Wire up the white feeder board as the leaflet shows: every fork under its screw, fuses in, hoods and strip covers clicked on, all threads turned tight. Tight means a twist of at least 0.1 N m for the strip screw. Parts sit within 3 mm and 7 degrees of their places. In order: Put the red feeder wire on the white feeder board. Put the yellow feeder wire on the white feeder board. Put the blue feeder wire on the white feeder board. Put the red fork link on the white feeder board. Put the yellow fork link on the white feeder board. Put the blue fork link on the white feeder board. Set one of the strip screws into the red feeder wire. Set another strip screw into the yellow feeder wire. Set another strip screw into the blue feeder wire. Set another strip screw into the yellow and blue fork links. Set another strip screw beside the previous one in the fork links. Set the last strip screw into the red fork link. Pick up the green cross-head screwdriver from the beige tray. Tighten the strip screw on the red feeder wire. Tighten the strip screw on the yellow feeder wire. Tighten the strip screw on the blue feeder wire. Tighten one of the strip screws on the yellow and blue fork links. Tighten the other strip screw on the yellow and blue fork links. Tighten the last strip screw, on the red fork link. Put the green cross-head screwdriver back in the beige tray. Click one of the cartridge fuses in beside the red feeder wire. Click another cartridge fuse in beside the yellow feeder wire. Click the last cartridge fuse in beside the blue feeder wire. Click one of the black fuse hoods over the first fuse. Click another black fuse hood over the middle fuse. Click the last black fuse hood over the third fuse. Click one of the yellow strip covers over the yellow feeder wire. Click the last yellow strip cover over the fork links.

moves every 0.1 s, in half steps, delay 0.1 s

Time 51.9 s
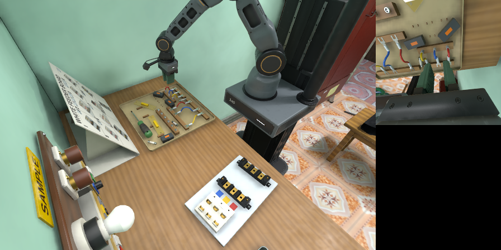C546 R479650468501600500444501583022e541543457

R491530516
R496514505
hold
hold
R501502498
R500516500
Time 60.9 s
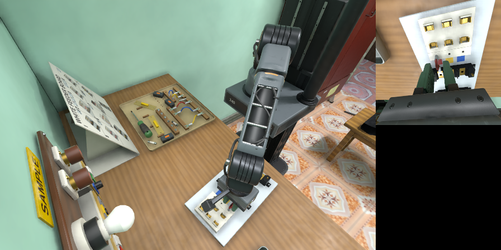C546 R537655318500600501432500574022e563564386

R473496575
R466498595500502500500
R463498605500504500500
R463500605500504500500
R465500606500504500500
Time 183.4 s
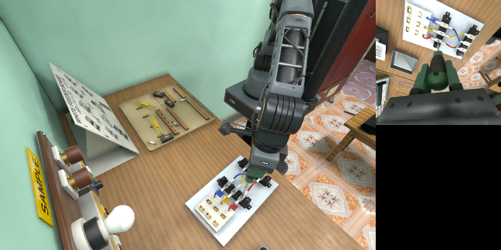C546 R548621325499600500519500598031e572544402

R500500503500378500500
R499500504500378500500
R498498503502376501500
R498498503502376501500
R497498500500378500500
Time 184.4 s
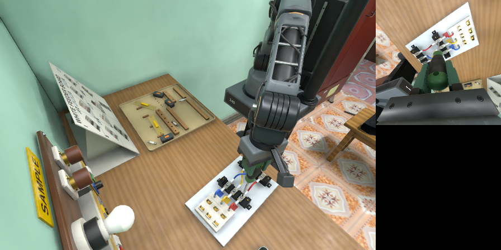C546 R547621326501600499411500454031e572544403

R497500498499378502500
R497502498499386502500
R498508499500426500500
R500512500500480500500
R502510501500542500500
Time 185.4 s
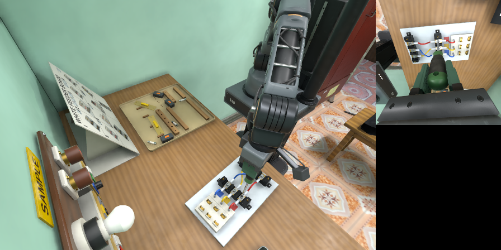C546 R547623326500600498425499434031e572544403

R503504500498618499500
R503504500498618499500
R502504497498618499500
R502504497498620499500
R502504497498620499500
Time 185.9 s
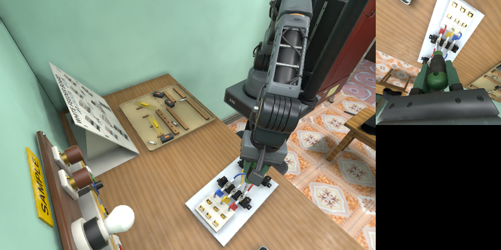C546 R548623326499600499406499534031e572544403

R500504497498618499500
R500504497498616499500
R500502497498618499500
R500502497500620500500
R498504496500620500500
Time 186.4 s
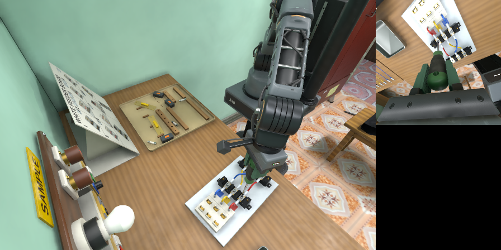C546 R548623325499600500484500599031e572545402

R498504496500618500500
R497504498498616499500
R497502498498616499500
R497502500500618500500
R497502500500618500500
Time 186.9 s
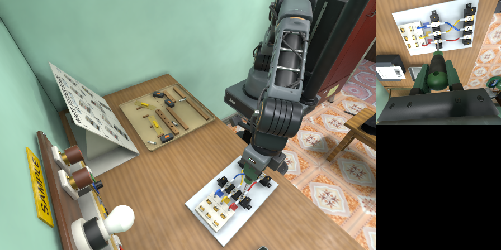C546 R548623325500600501579499561031e572546401

R497502500500610500500
R497502500500570500500
R500502500500528500500
hold
hold
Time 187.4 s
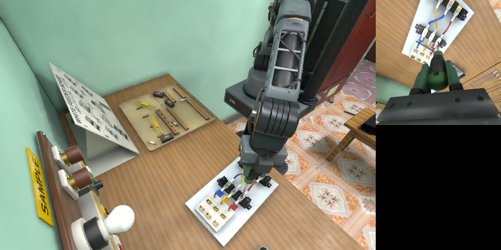C546 R547623325501600501600499491031e571546401

R500494500500474500500
R500488500500444500500
R503488500500412500500
R504494501500390500500
R503498500500380500500
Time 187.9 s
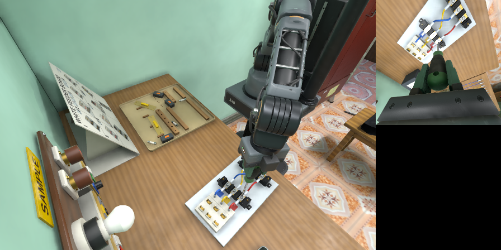C546 R547621325500600502596499527031e572545401

R502498501500378500500
R500500503500378500500
R502500504500378500500
R500500503500376500500
R500498503500378500500
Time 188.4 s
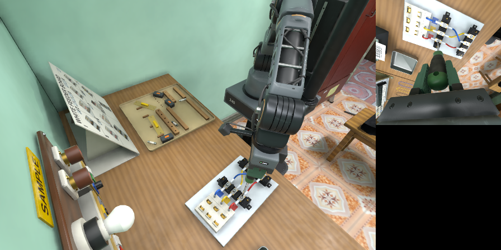C546 R548621325499600501519500598031e572545402

R499500504500376500500
R499500504500378500500
R498498503500378500500
R497498500500378500500
R497500500500378500500
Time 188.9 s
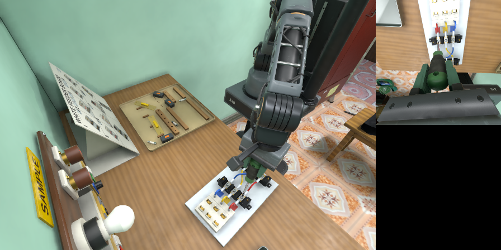C546 R548621326499600499420500560031e572544403

R499500502500376500500
R499498502499376502500
R497498500499378502500
R496500499502378501500
R496500499502376501500
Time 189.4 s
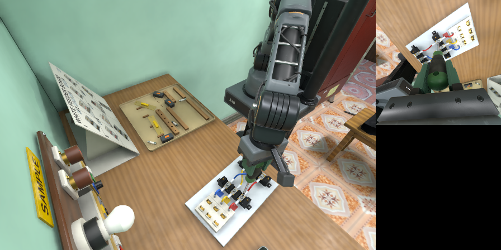C546 R547621326501600498411500454031e572544403

R497500498500376500500
R498500499500386500500
R498508499500426500500
R500514500500480500500
R502510501500542500500
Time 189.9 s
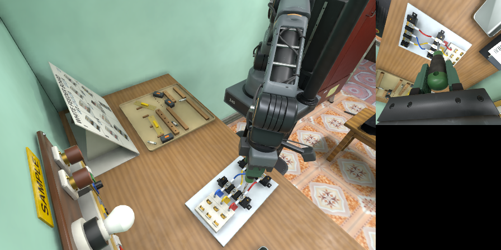C546 R546622325502600500489500401031e571545402

R503504502500590500500
R503502502500614500500
R502502501498616499500
R502502501498618499500
R503502500498618499500
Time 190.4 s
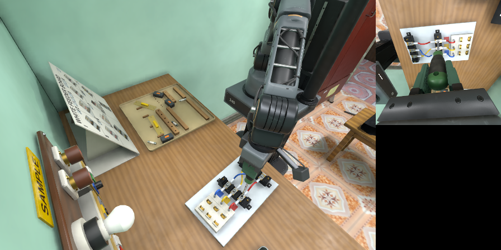C546 R547623326500600499425499434031e572544403

R503502500500618500500
R503502500498618499500
R503502500498618499500
R502502497498618499500
R502502497498616499500
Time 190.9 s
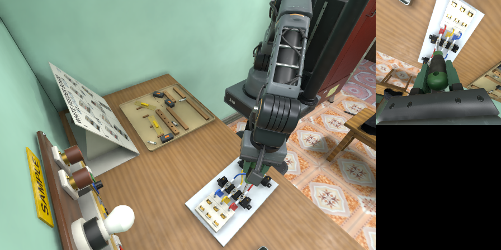C546 R548623326499600499406500535031e572544403

R501502496498616499500
R500502497498618499500
R500502497498618499500
R500502497498618499500
R498502496498616499500
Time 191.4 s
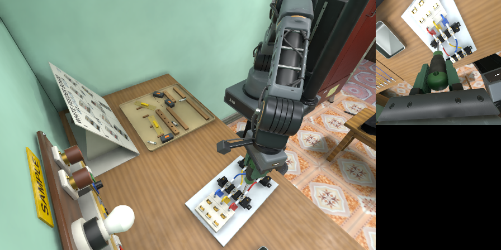C546 R548623325499600500485500599031e572545402

R498502496500618500500
R497502498500616500500
R497502498498618499500
R496502499498618499500
R497502500500616500500
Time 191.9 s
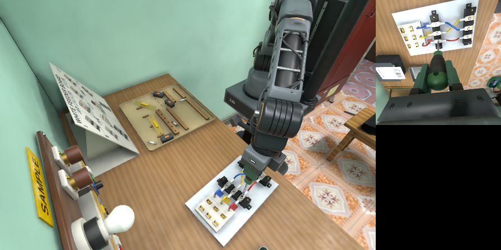C546 R548623325500600502580499560031e572546401

R497502500500610500500
R497502500500570500500
R500502500500526500500
hold
hold
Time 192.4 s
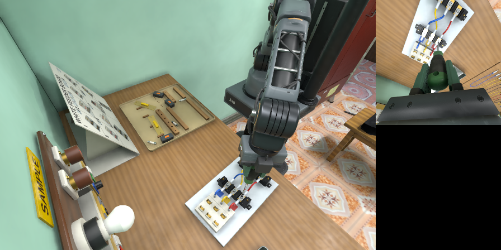C546 R547623325501600501600499491031e571546400

R500494500500474500500
R500488500500444500500
R503488500500414500500
R503494500500392500500
R502498501500380500500
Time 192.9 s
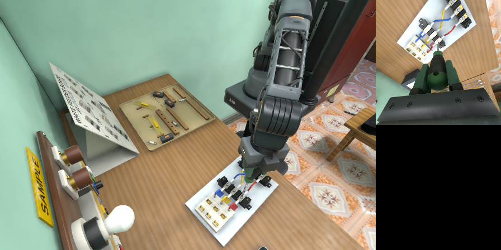C546 R547621325500600502596499527031e572545401

R503498502500378500500
R502498504500378500500
R500500503500378500500
R500500503500376500500
R500500503500376500500
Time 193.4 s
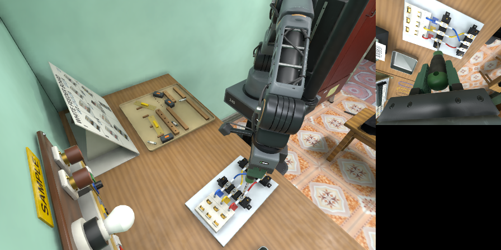C546 R548621325499600500519500598031e572545402

R500500503500378500500
R498500503500378500500
R498498503500376500500
R498498503500378500500
R499498502502378501500
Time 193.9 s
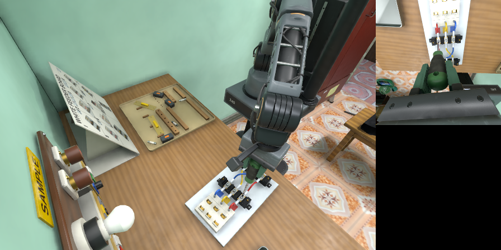C546 R548621326499600499420500560031e572544403

R497500500500376503500
R497500500500376500500
R497500500500376500500
R497498500500378500500
R498498499500376500500
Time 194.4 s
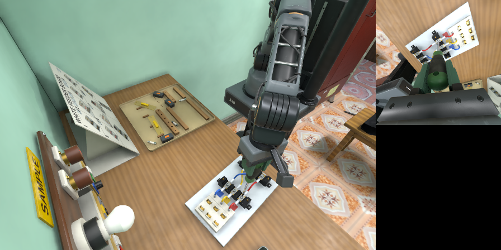C546 R547621326501600499411500454031e572544403

R497500498500378500500
R497502498500384500500
R498508499500428500500
R500512500499480502500
R502510501499542502500
